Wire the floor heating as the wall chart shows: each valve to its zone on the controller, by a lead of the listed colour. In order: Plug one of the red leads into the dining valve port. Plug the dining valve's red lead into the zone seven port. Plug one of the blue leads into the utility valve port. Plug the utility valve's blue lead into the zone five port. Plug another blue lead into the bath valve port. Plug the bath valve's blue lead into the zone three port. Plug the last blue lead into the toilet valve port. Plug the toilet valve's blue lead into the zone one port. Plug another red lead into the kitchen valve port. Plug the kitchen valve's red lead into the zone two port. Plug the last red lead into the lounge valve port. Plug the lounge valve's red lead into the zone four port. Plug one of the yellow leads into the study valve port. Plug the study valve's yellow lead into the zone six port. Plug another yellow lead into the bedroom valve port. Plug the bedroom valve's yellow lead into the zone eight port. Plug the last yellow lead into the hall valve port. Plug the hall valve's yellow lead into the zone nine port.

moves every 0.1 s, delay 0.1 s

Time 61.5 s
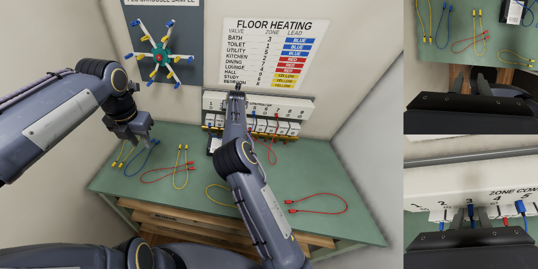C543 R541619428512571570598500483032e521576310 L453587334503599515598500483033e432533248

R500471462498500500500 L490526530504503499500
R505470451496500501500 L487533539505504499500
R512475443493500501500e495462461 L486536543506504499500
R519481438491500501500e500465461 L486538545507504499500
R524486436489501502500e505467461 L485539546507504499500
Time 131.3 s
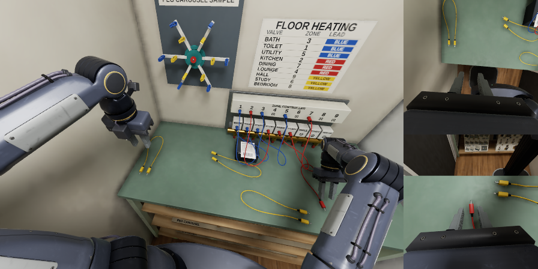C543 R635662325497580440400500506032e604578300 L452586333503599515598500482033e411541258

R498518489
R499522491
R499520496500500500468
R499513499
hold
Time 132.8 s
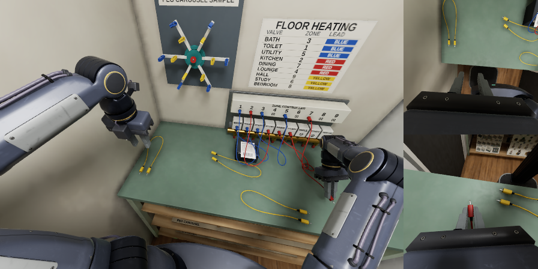C543 R637655324509580441401500485012e600570297 L452586333503599515598500482033e411541258

R516468519500466500500e492484491
R516479522500464499500e493487494
R514484528500463499500
R511485532500463499500
R505486535500463500500
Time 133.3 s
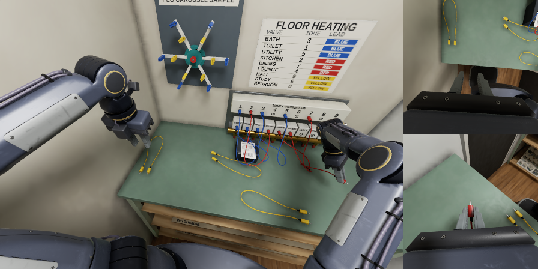C543 R645639336542580457429500430012e596561293 L452586333503599515598500482033e411541258

R500486539501463500500
R495486542501463500500
R490486543501463500500
R484486543501464499500
R478486544501464500500e501495493
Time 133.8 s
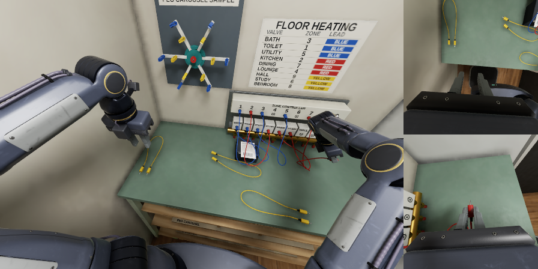C543 R644632357559580493489500401012e593556290 L452586333503599515598500482033e411541258

R472485543500464500500e503496493
R467485541500463500500
R461486539501463500500
R457486536501463500500
R452486532501464500500
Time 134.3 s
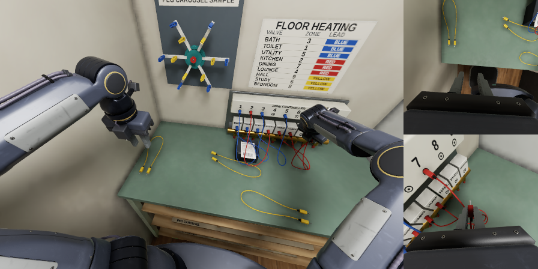C543 R628625380551580532554500416012e593553287 L452586333503599515598500482033e411541258

R447486529500464500500
R444486526500463500500
R446488524500465500500e510510503
R460495526501474500500
R474501531501482500500
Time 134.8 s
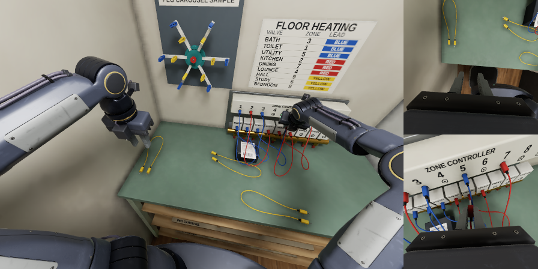C543 R601618395521580556594500466012e596555286 L452586333503599515598500482033e411541258

R490505531500491500500
R500505527
R504503521
R503500515
R502499507501500500500
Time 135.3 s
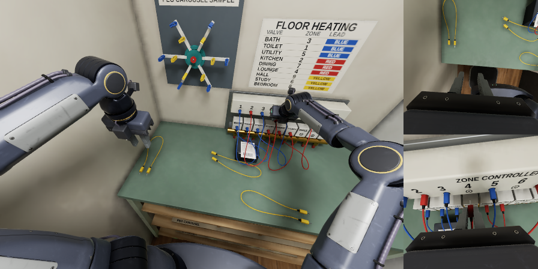C543 R595620410510580559598500483012e595565298 L452586333503599515598500482033e411541258

hold
hold
hold
R500499503498500500500
R501500507497500500500
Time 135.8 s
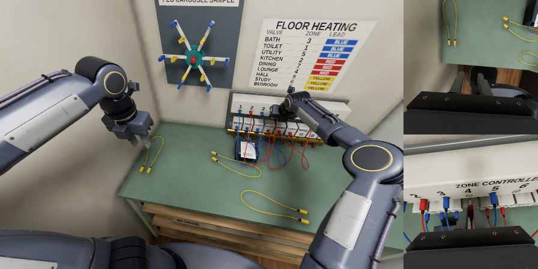C543 R595620413510580560598500483012e595567299 L452586333503599515598500482033e411541258

R500501508
R501500508
R502499508
R502499509
R503499510
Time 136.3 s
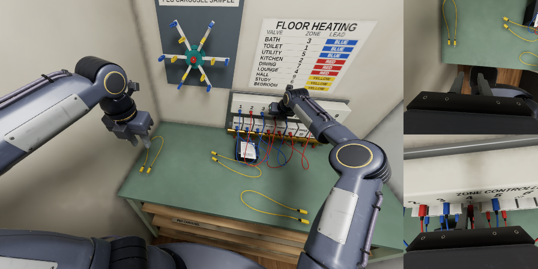C543 R596620417510582557599500483012e592572305 L452586333503599515598500482033e411541258

R503499510
R503499509
R502499505
R501499501
R501499497
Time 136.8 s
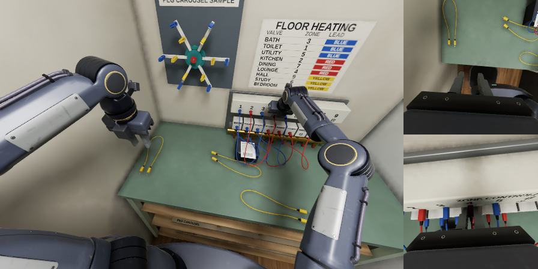C543 R596620420510582556599500483012e590575309 L453586333503599515598500482033e411541259

hold
R500498497
hold
hold
R500498497500500500520
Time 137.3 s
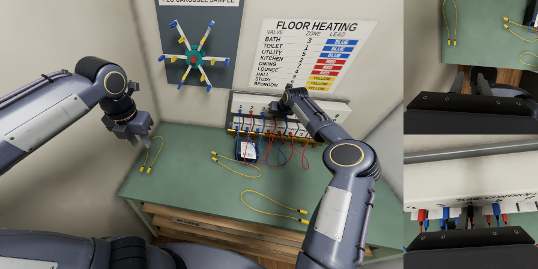C543 R596620419510581557598500483012e591573306 L452586333503599515598500482033e411541258

hold
hold
hold
hold
hold
R499494495
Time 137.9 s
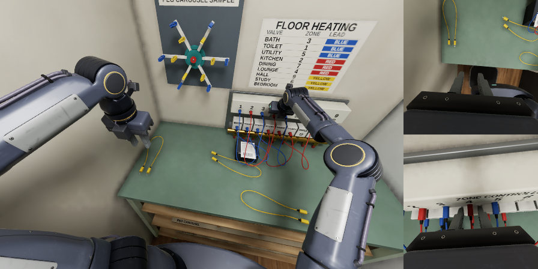C543 R596620419510581557598500483032e591573306 L452586333503599515598500482033e411541258

R498483487
R500476473501505500500
R504478458501513500500e507463464
R510493449502522500500e503461460
R516514445502529499500
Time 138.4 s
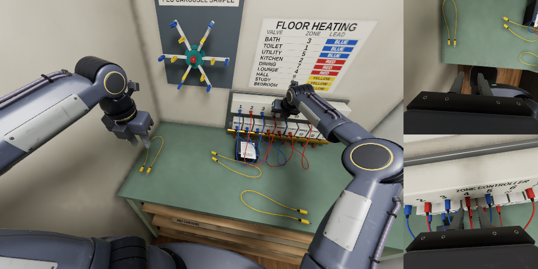C543 R597613409515581557597500474032e593562297 L452586333503599515598500482033e411541258

R519529445502532499500
R518533443502532499500
R516532440502532498500
R512530440501531498500
R509529438501530498500e493493494
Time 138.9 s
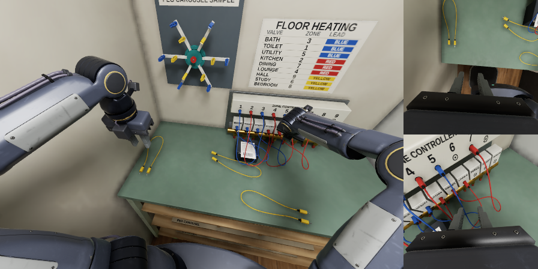C543 R606625379546577544568500427032e588547283 L452586333503599515598500482033e411541258

R507529436501529498500
R504528436501528498500
R500527436500528498500
R497526438500527498500
R494527439499526498500
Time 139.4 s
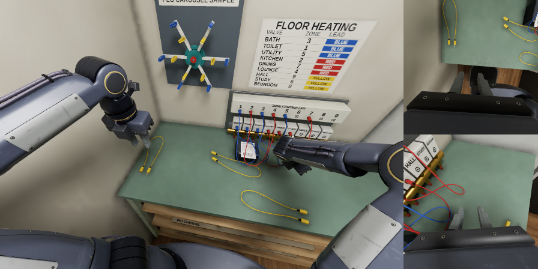C543 R609640346565574516523501403032e584544280 L453586333503599515598500482033e411541258

R493528441499525498500
R493529447499523498500
R496530458499521498500
R501530476499516498500
R504523489499510499500
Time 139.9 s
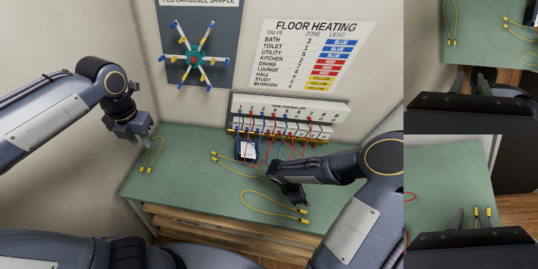C543 R607655318569571487481500402032e582547287 L453586333503599515598500482033e411541258

R502512496
Re504503501
hold
hold
hold
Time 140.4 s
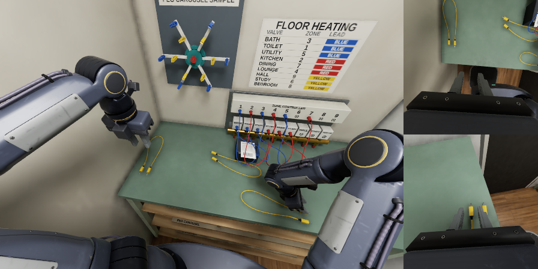C543 R608662315568571480472499404032e583552292 L452586333503599515598500482033e411541258

R505509498501501500500
R509520497
R508525497
R503521499501500500468
R500513499
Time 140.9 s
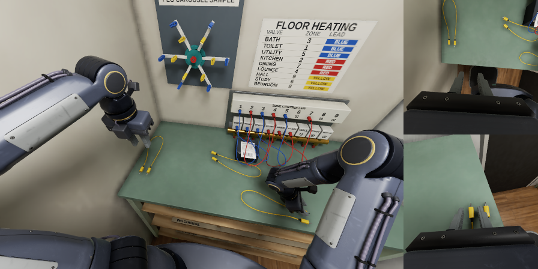C543 R610668315568571480471500404032e584556296 L452586333503599515598500482033e411541258

hold
hold
hold
hold
R500497499
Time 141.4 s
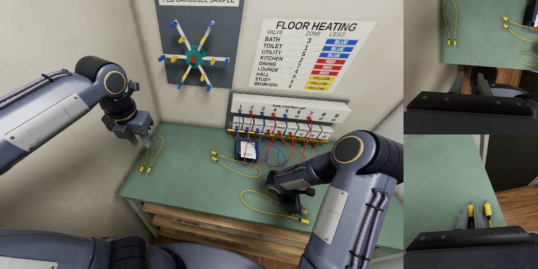C543 R610672315568571480471501404012e584558299 L453586333503599515598500482033e411541258

R500485499
R500469499500499500500
R500453501500496499500
R498444504499492498500
R495438508499485497500
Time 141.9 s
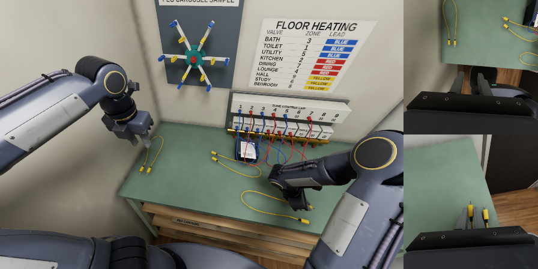C543 R610657315569570483475501403012e583550290 L452586333503599515598500482033e411541258

R492436513499479496500
R487435518500474495500
R483435522500472494500
R484434524501471493500
R486433525502473493500
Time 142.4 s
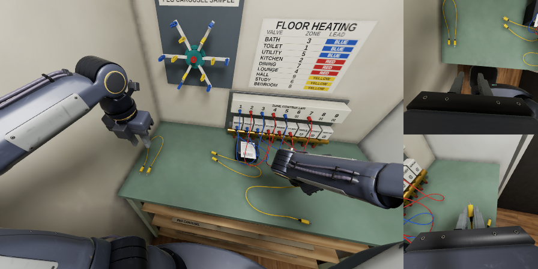C543 R604624324575565514518501402012e581536263 L453586333503599515598500482033e411541258

R490432525503475493500
R493434524503477493500
R496433523504478493500
R498433522504480494500
R500432521505481494500
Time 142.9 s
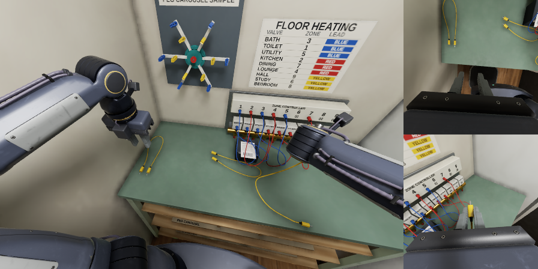C543 R600588337568554549558501418012e582534239 L453586333503599515598500482033e411541258

R502431521505482494500
R502431520506482494500
R502431519506483495500
R500432517506483495500
R497430517507482495500
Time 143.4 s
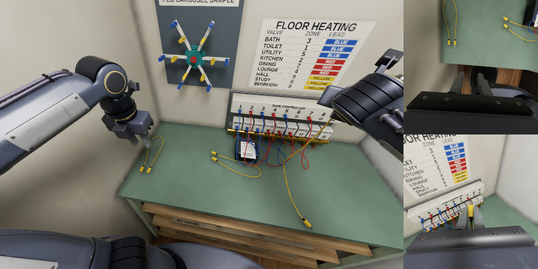C543 R600552349553543573581501441012e583535229 L453586333503599515598500482033e411541258

R492432517507480496500
R488441517507478496500
R488480515505479498500
R493525512501482499500
R511550507498488500500
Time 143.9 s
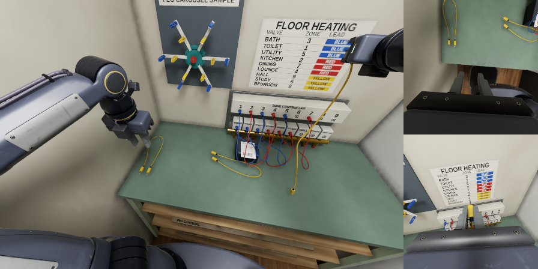C543 R595529358524533591597500474012e583535230 L453586333503599515598500482033e411541258

R528556501496494501500
R538557497494498501500
R541558495494500501500
R542558495494500501500
R542556496494500501500
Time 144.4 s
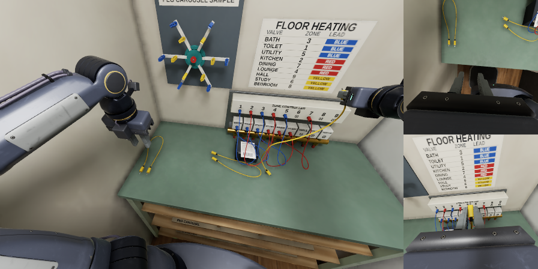C543 R611559358516540590598500482012e583535229 L453586333503599515598500482033e411541258

R540555497494500501500
R538553498494500501500
R536555501493500501500
R534557505493500501500
R530560512491500501500
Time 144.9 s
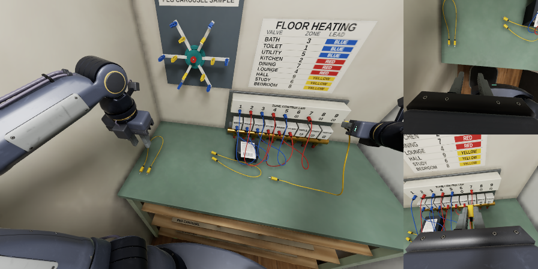C543 R632588358515551585598501483012e582534244 L453586333503599515598500482033e411541258

R524561518490500501500
R513557527489500502500
R505554534489501502500
R501549538491501501500
R502545538494500501500
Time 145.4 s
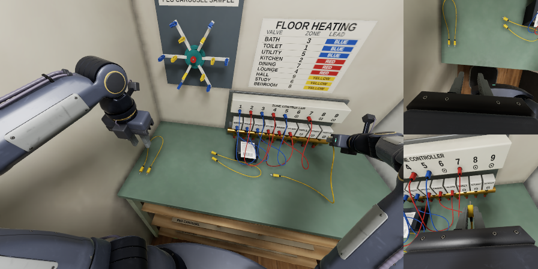C543 R641620372513567573598500482012e586543275 L452586333503599515598500482033e411541258

R504542539497500501500
R505540539499500500500
R508536537
R512532534
R519519521
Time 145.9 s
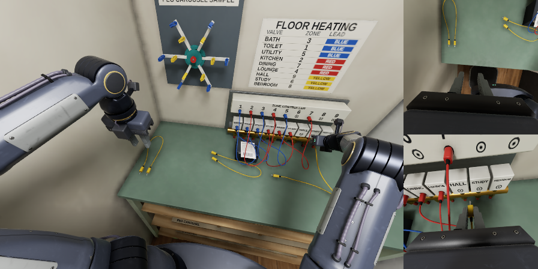C543 R645643392512571570598500482012e590562298 L452586333503599515598500482033e411541258

R523507508e510524511
R520498503
R511497505
R505498505
R501498502
